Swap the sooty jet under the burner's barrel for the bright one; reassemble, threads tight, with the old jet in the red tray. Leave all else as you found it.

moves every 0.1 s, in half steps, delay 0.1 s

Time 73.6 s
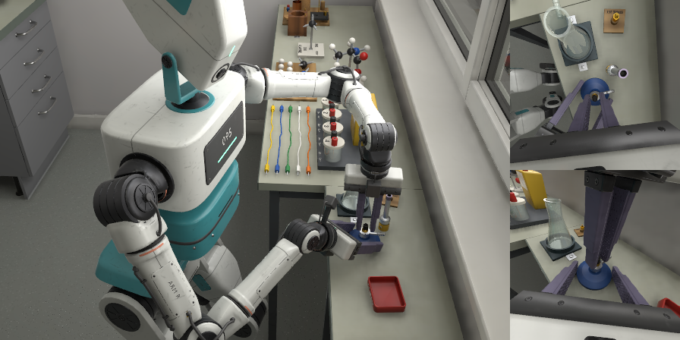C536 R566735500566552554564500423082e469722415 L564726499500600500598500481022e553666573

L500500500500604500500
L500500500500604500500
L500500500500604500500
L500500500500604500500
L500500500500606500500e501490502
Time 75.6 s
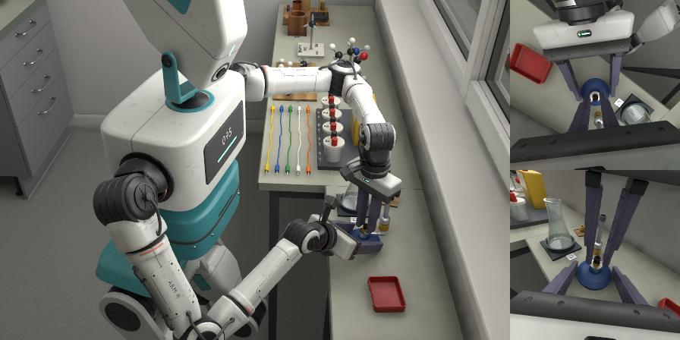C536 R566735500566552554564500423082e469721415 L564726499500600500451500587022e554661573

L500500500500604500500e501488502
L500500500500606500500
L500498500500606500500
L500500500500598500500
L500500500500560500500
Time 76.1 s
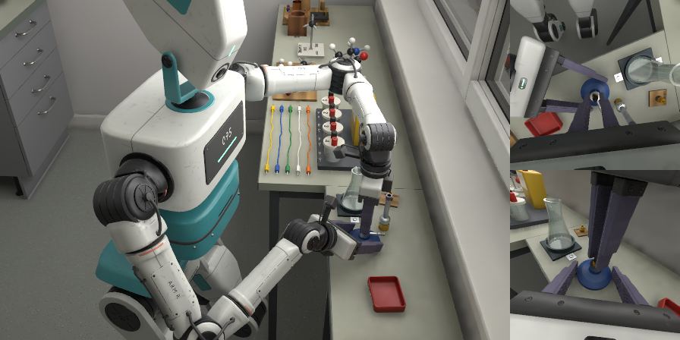C536 R566735500566552554564500423082e469722415 L564726499500600500547500588022e554659573

hold
L500500500500502500500
L500500500500500500478
hold
hold
hold
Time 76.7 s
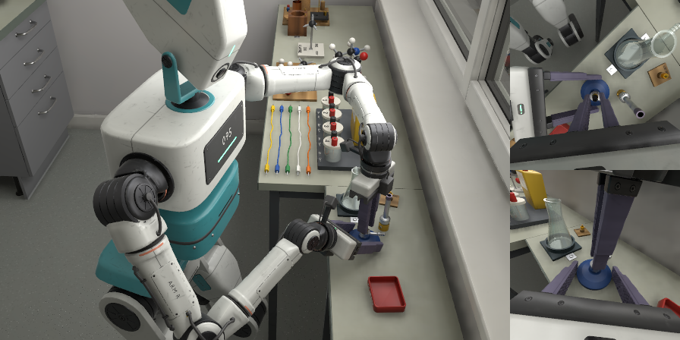C536 R566735500566552554564500423082e469722415 L564726499500600500562500579022e554659573

hold
hold
L499500498500492500500
L499500498500456500500
L499500498500416500500
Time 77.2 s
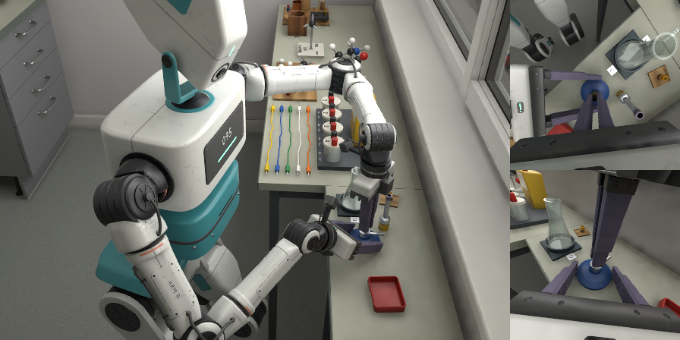C536 R566735500566552554564500423082e469722415 L565726499500600500550499587011e554659573

L499500498500398500500
L499500498500396500500
L499500498500394500500
L499500498499394498500
L499500498497394499500
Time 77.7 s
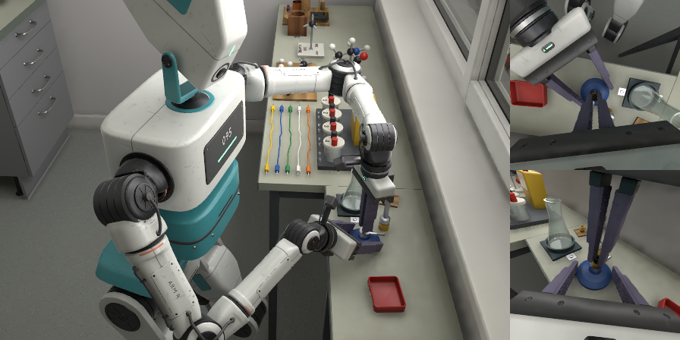C536 R566735500566552554564500423082e469722415 L565726499500600501455499589011e554661573

L499500498498394501500e499496504
L499500498500396500500
L499500498500396500500
L499500498499396498500
L499500498499396498500
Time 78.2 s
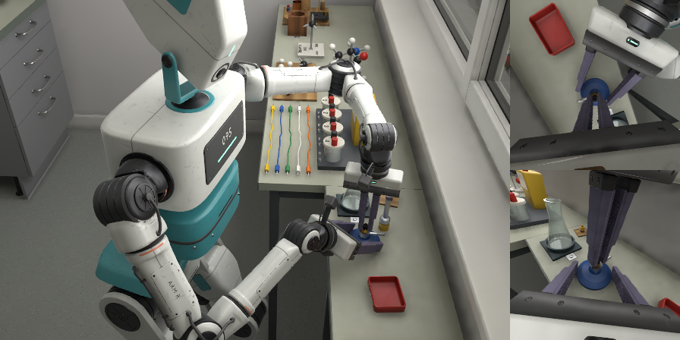C536 R566735500566552554564500423082e469722415 L564726499500600501400500510011e554661573

L499500498498396501500
L499500498498394501500
L499500498499394498500
L499500498499396498500
L499500498500396500500
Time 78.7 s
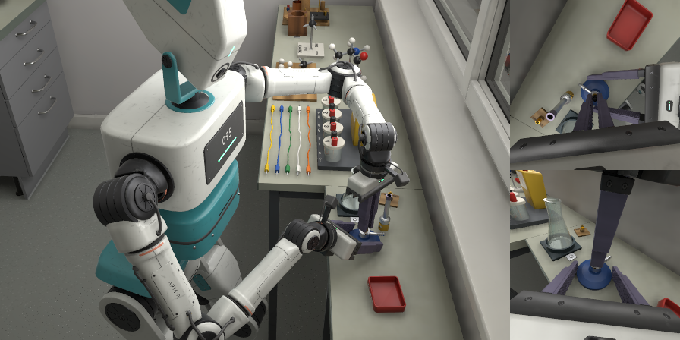C536 R566735500566552554564500423082e469722415 L564726499500600500439500421011e553663573

L499500498500396500500
L499500498499396498500
L500500500499396498500e500498500
L502500499500396500500
L502500499500396500500
